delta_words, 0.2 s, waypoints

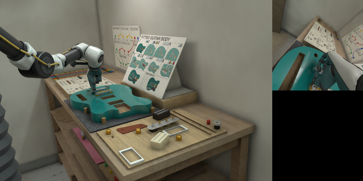R -251 363 1223, 0 100 1, -31 -1 95, 8, tips 18 31 106, 18 62 107, 7 45 63, -10 43 56, -22 42 51. Base. Camera 1272, -2 30 95, 100 7 0

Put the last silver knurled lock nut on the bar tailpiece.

R right 0 tipaway 0 close 3t500501499i500501500m500500501r500500501l500500501 B500500500
